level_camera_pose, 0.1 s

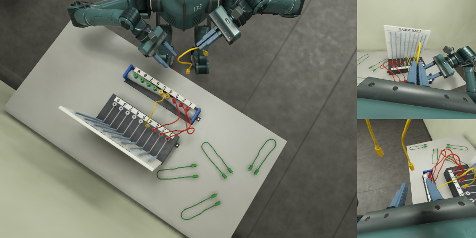R -40 843 353, 63 63 -45, -55 -5 -84, 48. L 74 696 341, -78 35 -52, -56 0 83, 3. Base. Camera 1187, 0 99 13, 100 0 0
R490711338563563455445495416048 L519674335422535448444500583003 B500500500

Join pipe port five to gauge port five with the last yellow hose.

R500710335563564455448492415048 L518674335422535448444500583000
